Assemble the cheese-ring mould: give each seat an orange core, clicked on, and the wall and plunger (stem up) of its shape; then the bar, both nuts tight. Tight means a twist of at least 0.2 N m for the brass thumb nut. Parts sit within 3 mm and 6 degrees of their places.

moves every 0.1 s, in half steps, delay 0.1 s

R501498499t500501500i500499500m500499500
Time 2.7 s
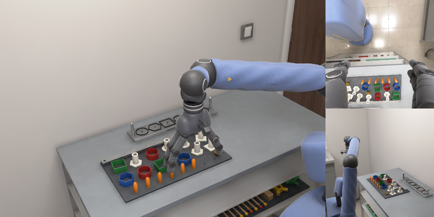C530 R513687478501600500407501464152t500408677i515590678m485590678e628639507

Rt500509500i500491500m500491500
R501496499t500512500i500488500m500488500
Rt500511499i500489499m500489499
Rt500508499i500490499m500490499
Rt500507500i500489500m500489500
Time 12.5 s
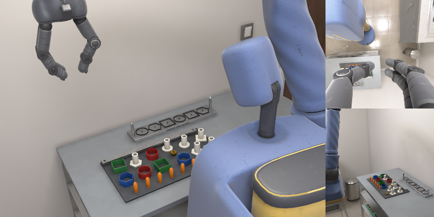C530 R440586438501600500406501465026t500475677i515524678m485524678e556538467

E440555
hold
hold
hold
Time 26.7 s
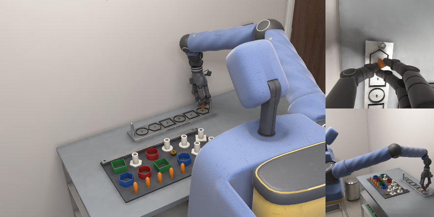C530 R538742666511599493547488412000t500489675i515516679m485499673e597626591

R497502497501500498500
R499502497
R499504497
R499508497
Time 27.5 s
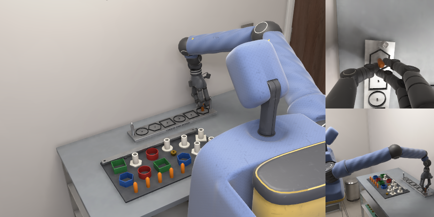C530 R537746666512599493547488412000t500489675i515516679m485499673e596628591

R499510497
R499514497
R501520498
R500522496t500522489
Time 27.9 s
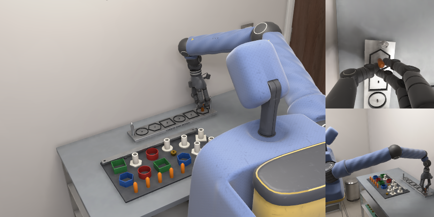C530 R537747666512599493547488412000t500490675i515517679m485499673e596629591

R500526496t500525486i500471488
R502528496
hold
hold
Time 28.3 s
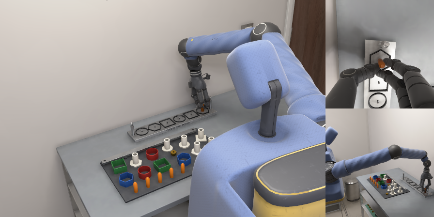C530 R537747667513599494547488412000t500491674i515518679m485499673e595630592

hold
R500508494
R500492494
R502492494
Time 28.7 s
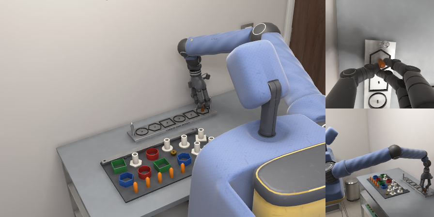C530 R537747667513599493547488412000t500490674i515518679m485499673e595629591

R500492494
hold
hold
R500496496t500520490i500477491m500492496
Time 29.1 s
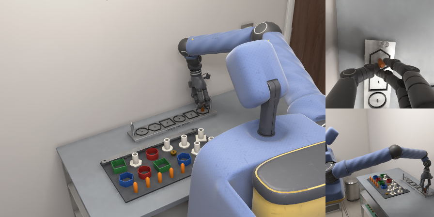C530 R537746666512599493547488412000t500490675i515517680m485499673e596629591

Rt500507497i500492497m500497499
Rt500499500i500501500m500501500
Rt500498500i500502500m500502500
Rt500497500i500503500m500504500
Rt500497499i500504499m500505500
Rt500488500i500508498m500518503
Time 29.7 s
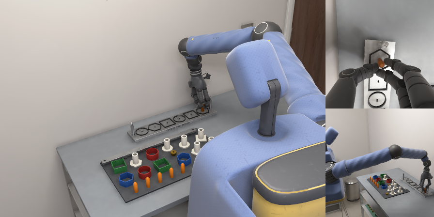C530 R537746666512599493547488412002t500486675i515520680m485501673e596629591

R501496498t500486501i500505499m500519504
R499482497t500491502i500502499m500517504
R498464495
R495448485m500505501
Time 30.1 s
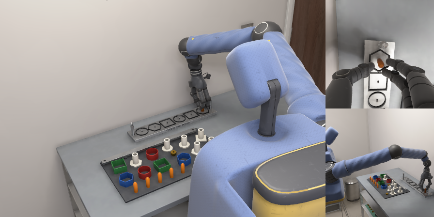C530 R537744666512599493547488412027t500474676i515525679m485520677e597627591

R493442474t500501500
R487458447502500501500m500502501e523468490
R478480420501500503500
R474492403
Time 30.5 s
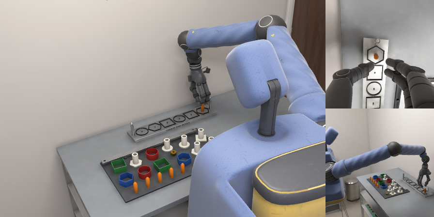C530 R536735661512599494547489412027t500474677i515525678m485523678e601620589

R472496398501500503500
R470498393500500504500
R470498393e534496496
R470498393498502504500e525496497
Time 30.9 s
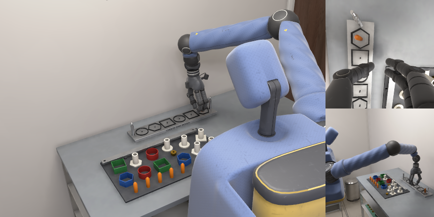C530 R530735636509599496547492412028t500475677i515525678m485524678e613616587

R470498393500502504500e522498498
R471498391
R470498393500500504500
R472498394
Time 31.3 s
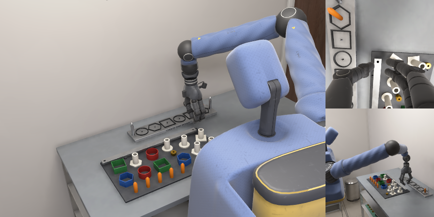C530 R525735617507600497547494412028t500475677i515525678m485524678e617615586

R472498394499500504500
R470500393498500504500e496500500
R470500393500500504500i500499500
R469498390
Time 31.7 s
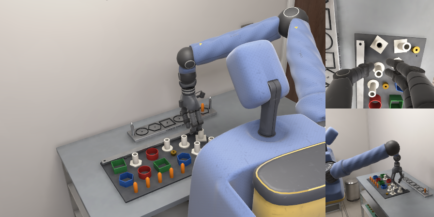C530 R518735592504600499547497412028t500475677i515525678m485524678e617614586

R470498393500500504500
R472498394e473500502
R472498394499500502500e465496501
R470498393499500502500e459498501
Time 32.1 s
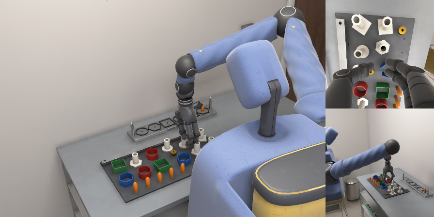C530 R512735569502600500547499412027t500475677i515524678m485524678e610613586

R469500395498500504500e457502500
R475500408
R479502425499500502500
R486512454
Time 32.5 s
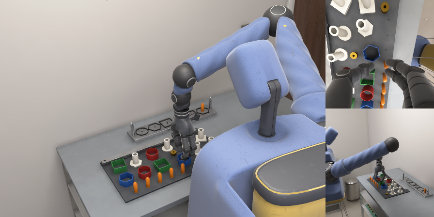C530 R507736548500600501547500412027t500475677i515524678m485524678e600612585

R493520475
R497516490
hold
hold
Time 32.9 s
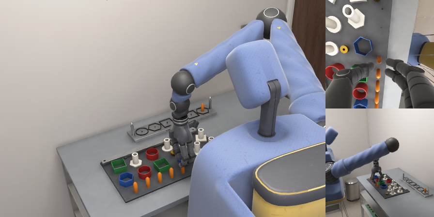C530 R505739544500600500547500412027t500475677i515524678m485524678e597614586

hold
R496516499
R494534500t500504500i500495500m500495500
R494542500t500505500e485528509
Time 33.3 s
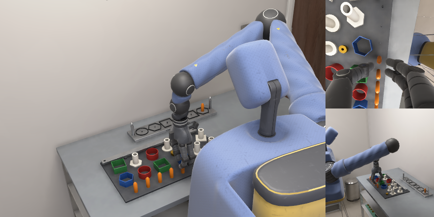C530 R505743544500600500547500412026t500475677i515523678m485524678e596617587

R496536498t500505500i500494500m500494500
R499520497502498501500t500505500i500494500m500494500
Rt500505500i500494500m500494500
Rt500505500i500494500m500494500
